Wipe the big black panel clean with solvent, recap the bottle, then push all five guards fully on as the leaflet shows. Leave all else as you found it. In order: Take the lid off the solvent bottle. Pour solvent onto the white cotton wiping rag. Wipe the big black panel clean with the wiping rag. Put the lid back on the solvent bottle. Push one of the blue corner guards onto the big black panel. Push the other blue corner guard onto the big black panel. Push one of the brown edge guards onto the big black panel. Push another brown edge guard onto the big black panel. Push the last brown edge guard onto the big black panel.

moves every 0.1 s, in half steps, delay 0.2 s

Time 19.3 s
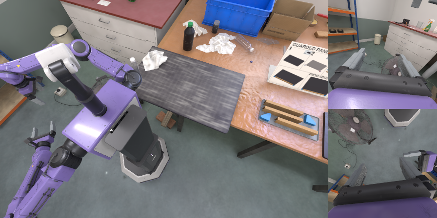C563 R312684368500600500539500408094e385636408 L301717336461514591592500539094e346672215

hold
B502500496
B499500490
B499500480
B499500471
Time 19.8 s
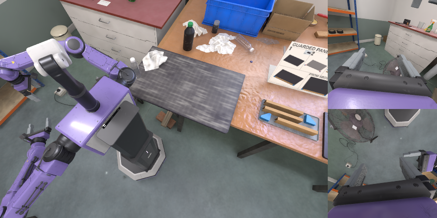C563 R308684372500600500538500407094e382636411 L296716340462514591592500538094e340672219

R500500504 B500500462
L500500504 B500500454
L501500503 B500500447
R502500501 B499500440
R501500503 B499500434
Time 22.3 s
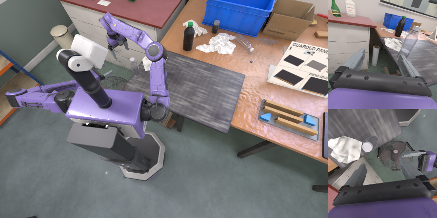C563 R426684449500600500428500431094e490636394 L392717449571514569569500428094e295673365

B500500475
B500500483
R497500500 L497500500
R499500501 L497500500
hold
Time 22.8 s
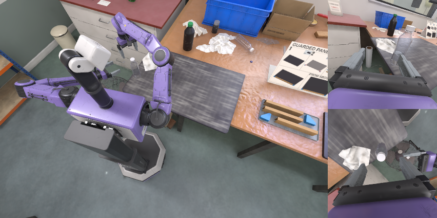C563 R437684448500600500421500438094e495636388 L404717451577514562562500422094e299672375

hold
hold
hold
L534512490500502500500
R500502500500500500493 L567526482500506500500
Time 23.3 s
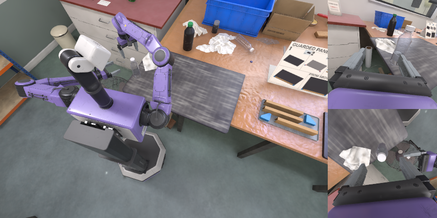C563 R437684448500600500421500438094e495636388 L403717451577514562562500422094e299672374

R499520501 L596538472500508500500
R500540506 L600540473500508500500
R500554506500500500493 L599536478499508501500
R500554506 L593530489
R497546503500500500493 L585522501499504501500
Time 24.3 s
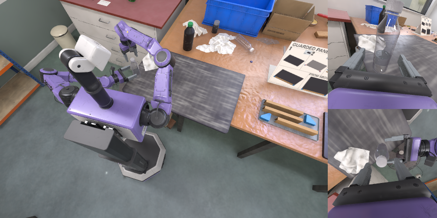C563 R436696449500600500421500438066e496642391 L434727448581514556557500418094e315683404

R501514499 L527500518
R501510499500500500493 L519498512500500500493
hold
R500502500500500500493 L504498502500500500493
L500500500
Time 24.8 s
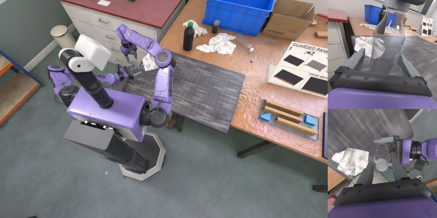C563 R437701449500600500421500438053e497644392 L442727453582514556557500418087e322684411

R499498499500500500493 L500500500500500500493
hold
R500498500500500500493 L500500500500500500493
R500500500
R500500500500500500493 L499500499500500500493
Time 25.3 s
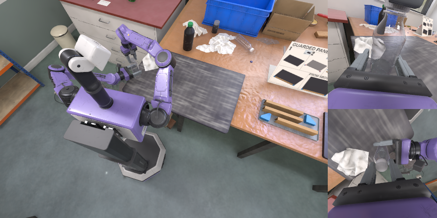C563 R437701449500600500421500438032e497644392 L443727454582514556557500418066e322684411

hold
R500500500500500500493 L500500500500500500493
R500500500500500500504
L500500500500500500493
hold
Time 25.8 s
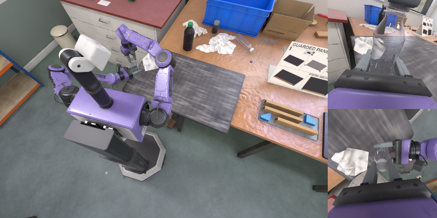C563 R437701449500600500421500438031e497644392 L443727454582514556557500418056e322684411

L500500500500500500493
hold
hold
hold
L500500500500500500493
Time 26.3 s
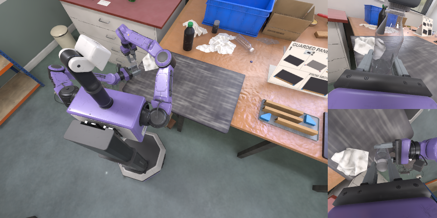C563 R436701449500600500421500438031e497644392 L443727454582514556557500418051e322685411

L500500500500500500504
hold
hold
L500500500500500500504
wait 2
R500500500500494500490
R500500500500488500500
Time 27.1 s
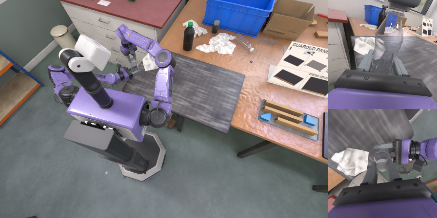C563 R436701449500600500421500438031e497644392 L443727454582514556557500418050e322685411

R500500500500480500500
R501500499500474500500
R500500500500502500500 L500500500500500500500
hold
hold
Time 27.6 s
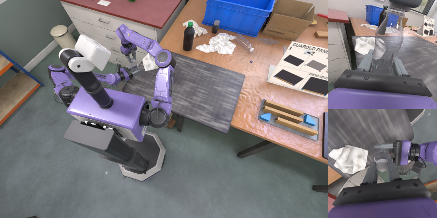C563 R436701449500600500427500431031e497644392 L442727454580514558558500419050e322685411

hold
hold
R500500500500498500500
R500500500500492500500
R500500500500488500500
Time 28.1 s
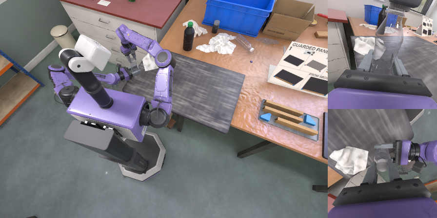C563 R436701449500600500425500434031e497644392 L443727454582514556557500418050e322685411

R501500499500484500500
R501500499500480500500
R501500499500476500500
R500500500500504500500 L500500500500500500500
hold
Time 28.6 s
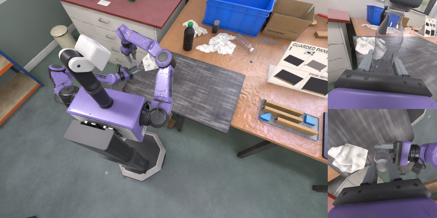C563 R436701449500600500432500427031e498644392 L442727454580514559559500420050e323685411

hold
hold
hold
R500500500500496500500
R500500500500488500500
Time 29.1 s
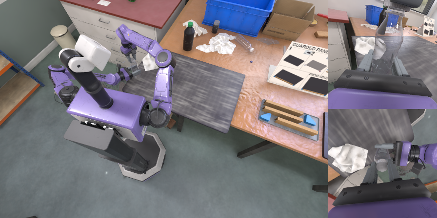C563 R436701449500600500429500429031e497644392 L442727454581514558558500419050e322684411

R500500500500480500500
R501500499500474500500
R501500499499468499500
R501500499499464499500
R500500500499470499500
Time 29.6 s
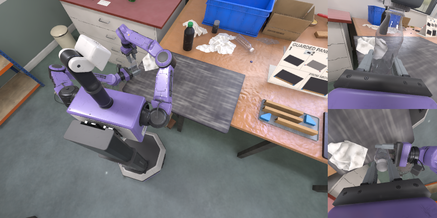C563 R436701449499600500439500421031e498644392 L442727454579514560561501421050e323685411

R500500500500478500500
R501500499500486500500
R501500499500488500500
R501500499500488500500
R500500500499490499500
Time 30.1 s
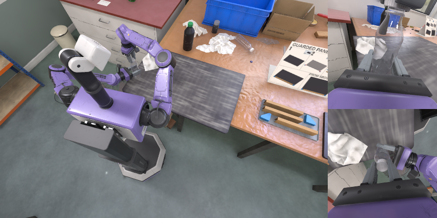C563 R437701449500600500452500412031e498644392 L442727454579514559560501420050e323685411

hold
R500500500500496500500
hold
R501500499500498500500
hold
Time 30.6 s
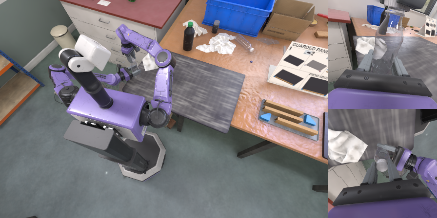C563 R436701450500600500456500410031e497644392 L442727454579514559560500420050e323685411

hold
R500500500499494499500
R501500499499488499500
R500500497499478499500
R500500497499472499500
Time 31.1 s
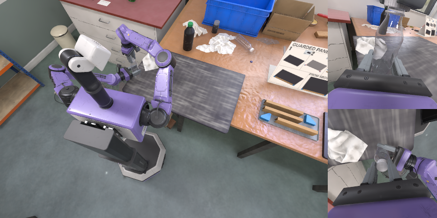C563 R436701450500600500458500409031e497644392 L442727454579514559560500420050e323685411

R500500497499462499500
R501500499499454499500
R501500499499436499500
R501500499497420500500
R501500499497398500500
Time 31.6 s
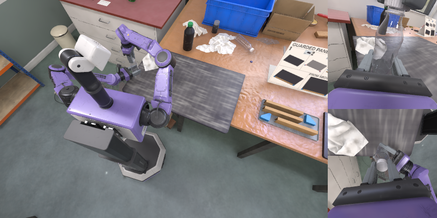C563 R436701449500600500486500401031e497643392 L442727454580514559559500420050e323685411

R501500499497382500500
R500500497499370499500
R500500497499366499500
R500500497497366500500
R501500499497366500500
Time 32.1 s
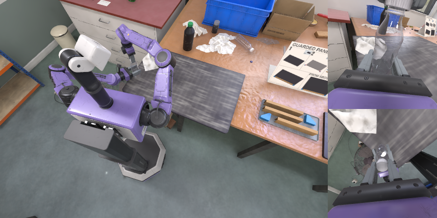C563 R436701449500600500565500424031e497643391 L442727454580514559559500420050e323685411

R501500499497366500500
R501500499497366500500
R500500497497366500500
R501500499497366500500
R500500497496366498500
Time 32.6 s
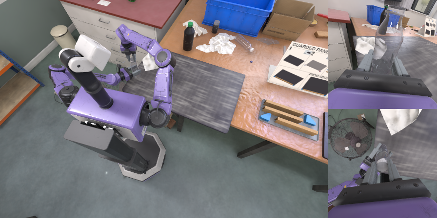C563 R436700449500600501599500513031e497642391 L442727454580514559559500420050e323685411

R501500499496366498500
R500500497496366498500
R501500499497366500500
R501500499497366500500
R501500499497366500500
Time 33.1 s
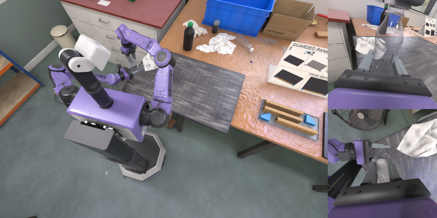C563 R436700449500600500544500590031e497642391 L442727454580514559559500420050e323685411

R500500497499366499500
R500500497499366499500
R500500497497366497500
R501500499496366498500
R500500500496366498500
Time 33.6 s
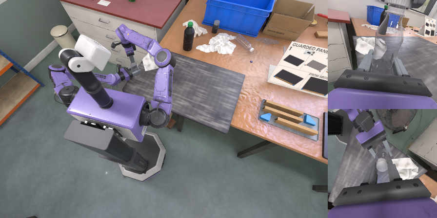C563 R436700449500600501458499591031e497642391 L442727454580514559559500420050e323685411

R501496499496372498500
R500482500500410500500
R500464500500452500500
R500454500
R500456500
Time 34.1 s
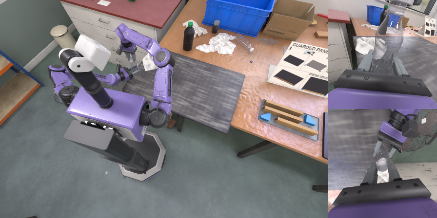C563 R436698449500600500403500525031e496640390 L442727454580514559559500420050e323685411

R500468500
R500478500
R500488500
hold
hold
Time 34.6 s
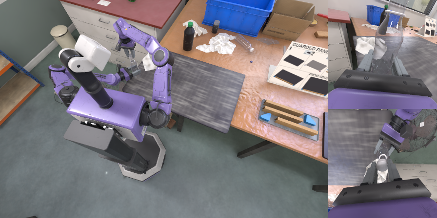C563 R436691449500600500403501524031e494638389 L442727454580514559559500420050e323685411

hold
R546512477500534508500
R593522450499568520500
R633530430499596528500
R645530422496602531500e698528417
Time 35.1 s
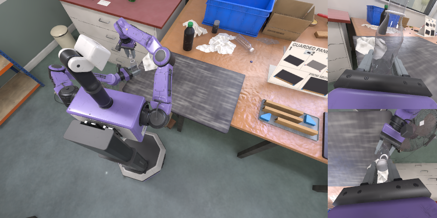C563 R442692447497600500408497538031e504638387 L442727454580514559559500420050e323685411

R644532423494604529500
R638532426494604529500
R636532427494604529500
R642532427496604528500
R645532427496604528500
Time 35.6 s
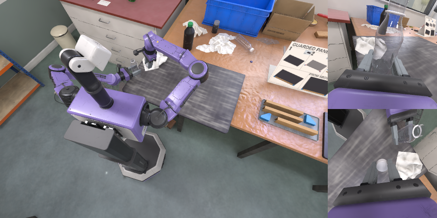C563 R469698432479597507454483587031e536643372 L442727454580514559559500419050e323685411

R645530427496604528500
R643530429496602528500
R645530430496602528500 L500496500
R646532432496604528500 L500472500
R648532430496604528500 L500448503
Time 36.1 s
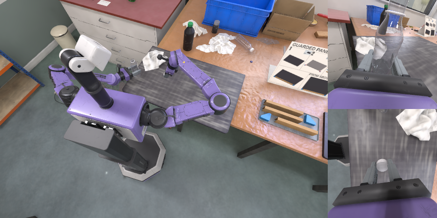C563 R503705416470591528538485591031e560662328 L442727454580514559559500420050e323685411

R649532429496604528500 L502436514504498504500
R651532428495604527500e453568356 L506444530510498508500
R652534426489604524500e449554384 L509466554519494515500
R655536426482604522500e452536406 L512484573525492521500
R656536425478604520500 L515496584529490525500
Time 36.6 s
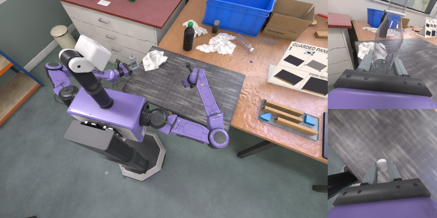C563 R534712401480587545592501540031e554678294 L443716458578514560560506420050e323679412

R656536422478606520500 L516500588530490527500
R655536418478606520500 L514502590531488528500
R654536416479606519500 L514504590531488528500
R654536416478604517500 L514502590531488528500
R652536418476604519500 L514502590530490527500
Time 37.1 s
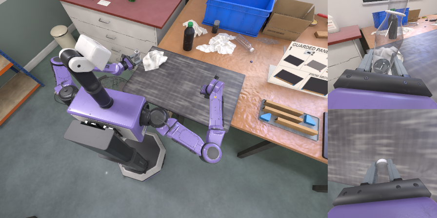C563 R566719385498592540592517464031e547683283 L446716477571515569562535430050e333676420

R652534418476604519500 L514502590530490527500
R651534416478604520500 L514502590531490528500
R650534415476604519500 L514502590531488528500
R648536413476604519500 L513502588531488528500
R644534417478602517500 L513500583529488525500
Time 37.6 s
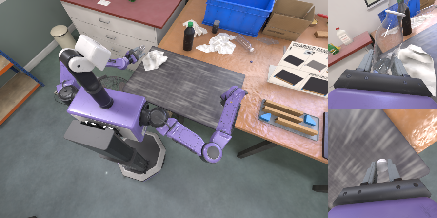C563 R598727367507597521539517409031e549681286 L450717496562511577557562445050e345674426

R637532421479598516500 L512500576524490524500
R618526430481586515500 L510500561520492519500
R598520441484572512500 L508502550518494516500
R570512458488552508500 L504500534514496512500
R547506471493534504500 L502500523
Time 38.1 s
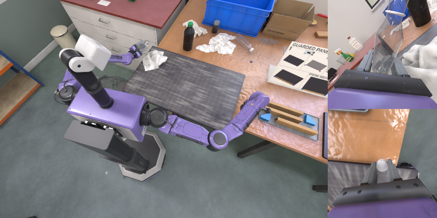C563 R625734352501600503472504404031e557676300 L452717512555507583548579462050e357675429

R525502486496518501500 L499500511504498504500
hold
R503500497499502499500
hold
hold
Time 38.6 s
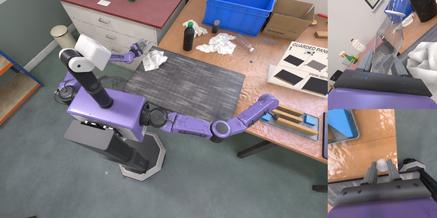C563 R631735348500600500457500410031e559673307 L453717515554505584546582466050e360675429

R499524499 L496508501511500512500
R499546499 L494518503522500524500
R497548497 L491528505530500535500
L493530504531500537500
L493526504531500537500e513512499
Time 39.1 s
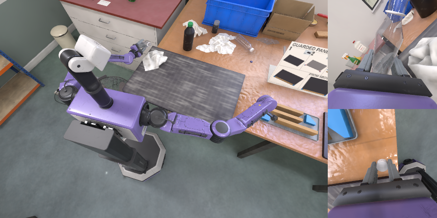C563 R631740348500600499457499410031e559674308 L452720515553503584536589474050e361676429

R499502499 L491518502530500535500
R499516499 L493508501527500530500
R501532499 L496500501522500524500
R501538499 L499494501515500516500
R501532499 L500492500509500510500
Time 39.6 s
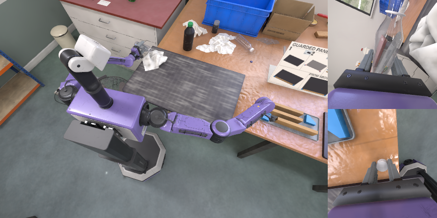C563 R631744348500600500457500410031e559674308 L450724516553498585513599494050e364678429

R499522499 L500492500505500506500
R499514499
L500496500501500501500
R500502500500500500519
hold
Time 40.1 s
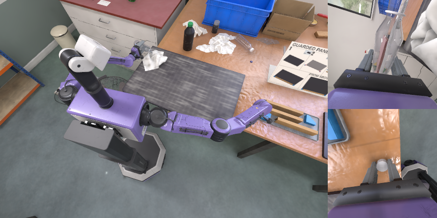C563 R631749348500600500457500410031e559674309 L451722516553497584508600498050e364677430

hold
L499498499501500501500
hold
hold
R500494500 L500498500
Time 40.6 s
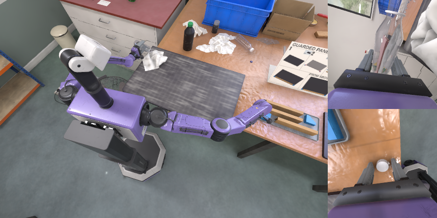C563 R631749348500600499457500410050e559674309 L451722516553497584507600499050e364676430

R499462501
R494428505501498499500
R475414520503492497500
R453424540505484493504 L499498499501500501500
R422450569508472488500e479512438
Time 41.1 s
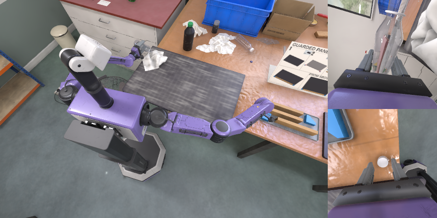C563 R630740349501600500458501409050e558674306 L451722516553497584507600499050e364676430

R398470590512464484503e475516437
R380484606515458481500 L500500500
R372486614517454480503 L499502499499500499500
R369488617517452480500 L499506499493500493500
R366490617517452480500 L499512499485500484500
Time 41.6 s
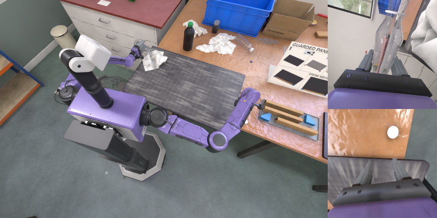C563 R610732367512599510483512402060e554678294 L451722516553497584507600499050e364677430

R366492617515454481500 L501518499474500472500
R366492617515454481505 L503520497466500460500
R364490618517454480500 L509500492460500453500
R366490617517452480503 L512476486457500450500
R364488618517452480500 L507454478456500448500
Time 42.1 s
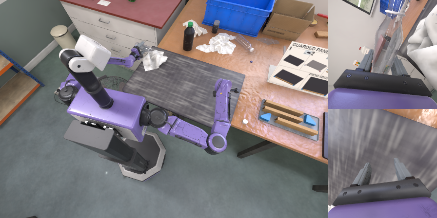C563 R583730392521594526519522404065e554679295 L451726515553502585527594481050e363679429

R364490616517452480503 L491452470456500448500
R363488617517452480500 L462460461458500449500
R363490617517452480503 L433470456463498453500
R362488618517452480500 L402480446467496455500
R360488617517454480503 L381488438467494457500
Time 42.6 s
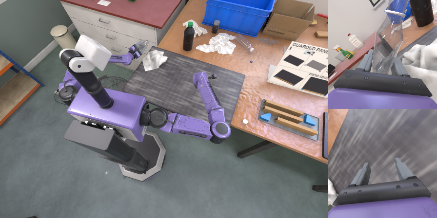C563 R557728414524587542551526418074e559674306 L449718510555508583556570457050e355675429

R360488617517452480500 L366492430468494456500
R362488615517452480500e488462635 L359492428467494457500
R362490615517452480500 L355494427468494456500e362508393
R359488615517452480505 L356492428468494456500
R359490615517452480500 L366496433469496460500
